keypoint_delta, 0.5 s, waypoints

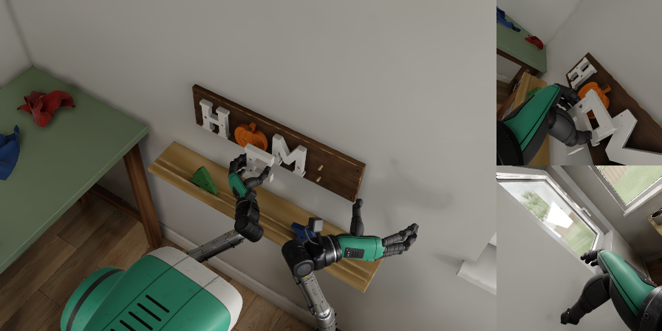R 296 975 633, 58 7 81, 81 -6 -58, 96, tips 15 -18 120, 21 111 121, 4 111 123, -13 111 119, -28 109 99. L 15 1195 954, 54 10 84, 84 1 -54, 59, tips 14 -9 124, 21 -83 125, 4 -83 125, -13 -83 122, -27 -79 109. Base. Camera 1428, 0 78 62, 100 0 0

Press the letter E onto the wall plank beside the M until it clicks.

R500500500t500500500i500500500m500500500r500500500l499501500 L626483421487501508513501492t500483498i500510499m500506499r500503500l500500500 B500500500
